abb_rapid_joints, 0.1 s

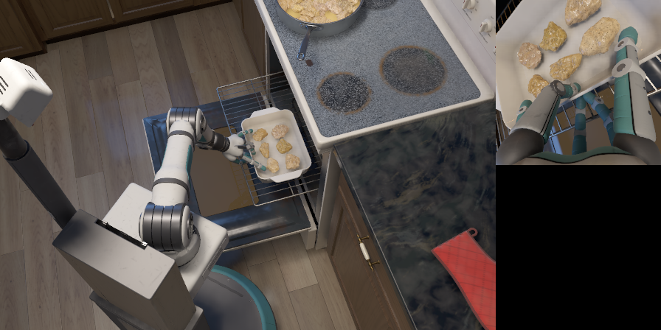R joints -26 92 65 -82 40 -35, 668 124 506, 48 -47 -74, -52 52 -67, 14, tips 0 -7 146, 93 -33 144, 6 18 148, -7 18 148, -92 -32 144. Torso joints 637. Camera -311 -507 2332, 43 29 -85, 49 -87 -5
MoveAbsJ [-26.4,92.3,64.8,-82.0,39.9,-34.8], vmax, fine, tool0;
g_MoveTo 14.5;
Set_thumb [0.0,-7.4,145.5];
Set_index [92.8,-32.5,144.1];
Set_middle [6.4,18.1,147.8];
Set_ring [-6.9,17.8,147.9];
Set_little [-91.8,-32.4,143.7];
Set_torso [637.1];

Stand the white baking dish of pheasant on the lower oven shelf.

MoveAbsJ [-26.7,92.8,64.6,-82.7,40.6,-33.9], vmax, fine, tool0;
g_MoveTo 17.0;
Set_thumb [0.0,-8.3,144.9];
Set_index [95.3,-32.3,142.4];
Set_middle [6.4,20.1,147.8];
Set_ring [-7.1,19.8,147.7];
Set_little [-92.0,-32.1,143.6];
